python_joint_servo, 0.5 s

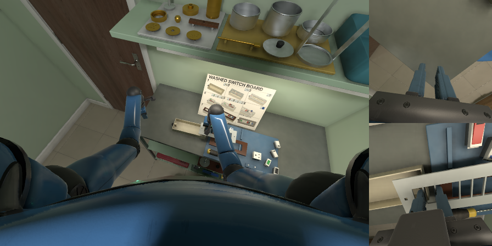R joints -9 9 86 0 -95 24, 488 -152 922, 0 -1 -100, -26 -97 1, 24. L joints 7 24 67 0 -91 100, 578 277 941, 0 -1 -100, -96 -30 0, 22. Torso joints 845. Base. Camera 95 2 1752, 47 1 -88, 2 -100 0
right.servo_j([-0.158, 0.158, 1.495, -0.005, -1.657, 0.422])
right.gripper.move(0.024)
left.servo_j([0.125, 0.427, 1.167, 0.007, -1.596, 1.746])
left.gripper.move(0.022)
torso.move(0.845)
base.move(0.000, 0.000, 0.000)

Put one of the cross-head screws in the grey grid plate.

right.servo_j([-0.393, 0.380, 1.178, 0.001, -1.560, 0.656])
right.gripper.move(0.010)
left.servo_j([0.145, 0.447, 1.139, -0.001, -1.588, 1.752])
